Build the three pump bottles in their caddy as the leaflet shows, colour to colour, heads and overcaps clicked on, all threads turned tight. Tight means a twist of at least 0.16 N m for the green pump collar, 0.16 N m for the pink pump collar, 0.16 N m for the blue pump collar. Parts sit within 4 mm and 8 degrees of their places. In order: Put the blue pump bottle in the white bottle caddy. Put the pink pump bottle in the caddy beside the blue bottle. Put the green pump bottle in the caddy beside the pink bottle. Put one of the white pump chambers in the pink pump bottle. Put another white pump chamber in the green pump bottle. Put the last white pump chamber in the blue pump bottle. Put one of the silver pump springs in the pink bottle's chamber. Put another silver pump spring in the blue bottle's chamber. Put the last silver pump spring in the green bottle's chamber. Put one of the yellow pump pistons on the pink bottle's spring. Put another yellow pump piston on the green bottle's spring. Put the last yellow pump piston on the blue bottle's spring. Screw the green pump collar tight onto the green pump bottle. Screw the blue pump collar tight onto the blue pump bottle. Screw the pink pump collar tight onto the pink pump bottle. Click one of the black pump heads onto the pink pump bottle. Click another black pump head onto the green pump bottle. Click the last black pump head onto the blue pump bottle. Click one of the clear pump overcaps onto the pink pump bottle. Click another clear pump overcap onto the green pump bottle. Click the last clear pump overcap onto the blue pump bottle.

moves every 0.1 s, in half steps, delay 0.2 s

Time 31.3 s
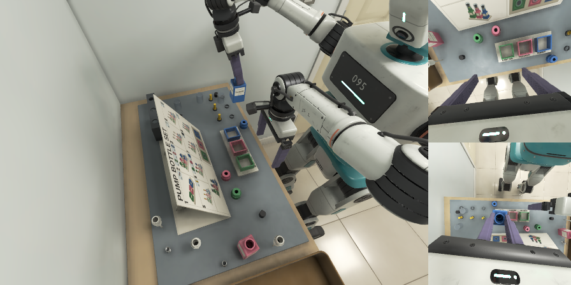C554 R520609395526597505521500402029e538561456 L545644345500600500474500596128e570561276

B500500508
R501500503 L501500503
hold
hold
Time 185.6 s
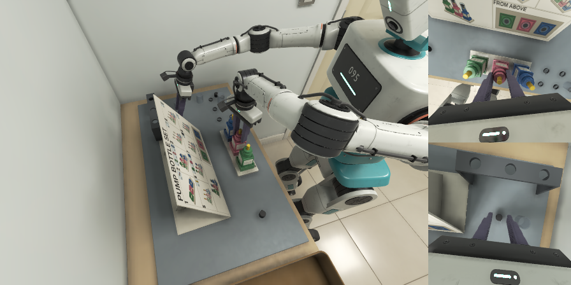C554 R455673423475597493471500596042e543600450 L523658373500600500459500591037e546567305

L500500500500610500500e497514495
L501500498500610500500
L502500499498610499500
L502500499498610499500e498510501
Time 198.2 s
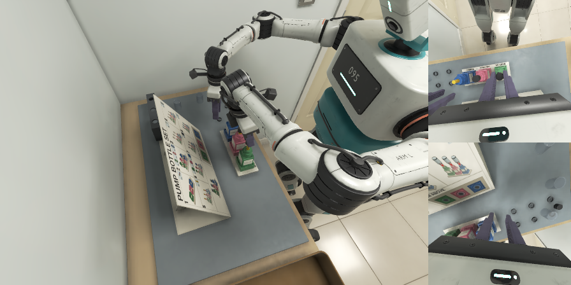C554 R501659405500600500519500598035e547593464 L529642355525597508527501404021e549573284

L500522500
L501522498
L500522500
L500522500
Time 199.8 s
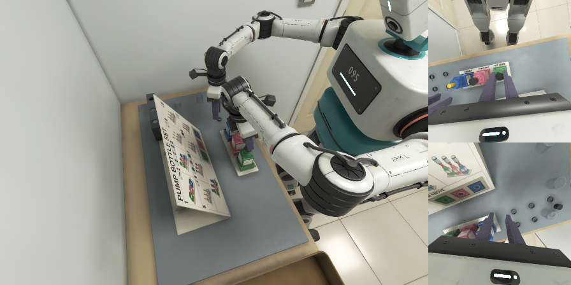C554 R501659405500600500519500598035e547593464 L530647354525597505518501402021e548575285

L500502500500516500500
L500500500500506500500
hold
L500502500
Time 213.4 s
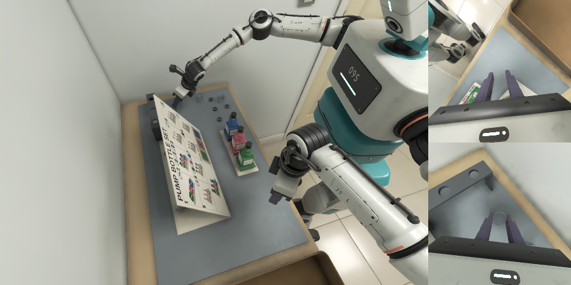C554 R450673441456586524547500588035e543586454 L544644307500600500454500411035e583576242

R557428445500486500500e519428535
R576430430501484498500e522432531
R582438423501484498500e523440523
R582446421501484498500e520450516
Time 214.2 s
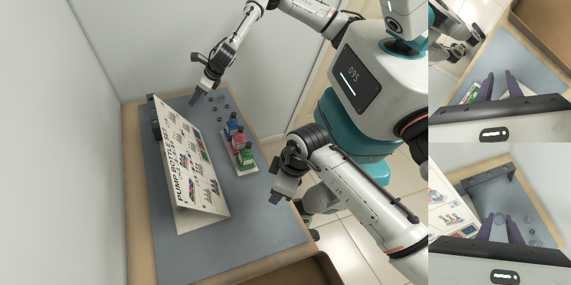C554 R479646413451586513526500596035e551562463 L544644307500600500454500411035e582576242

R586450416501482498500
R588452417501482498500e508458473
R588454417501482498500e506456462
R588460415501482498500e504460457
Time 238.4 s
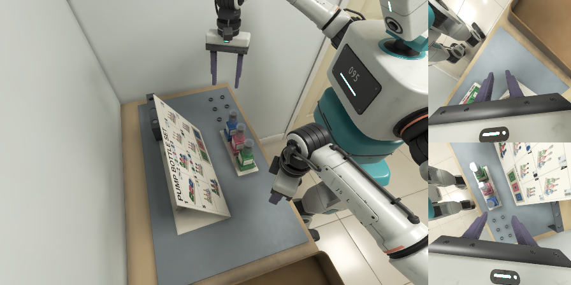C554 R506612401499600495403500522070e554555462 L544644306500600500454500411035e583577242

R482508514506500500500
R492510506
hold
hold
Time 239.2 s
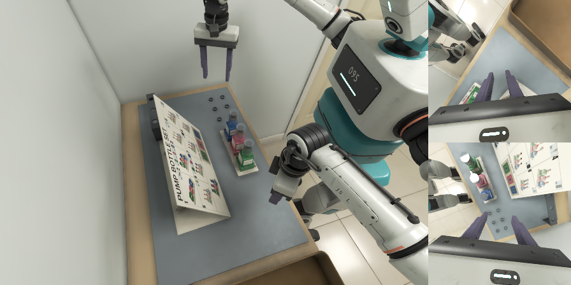C554 R501612405500600500403500522070e552555459 L544644307500600500454500411035e583577242

hold
hold
hold
hold
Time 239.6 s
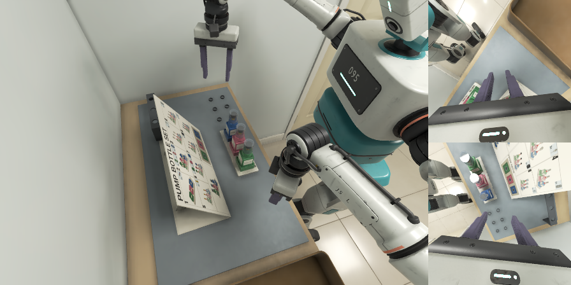C554 R501612405500600500403500522070e552555459 L544644306500600500454500411035e583577242

done
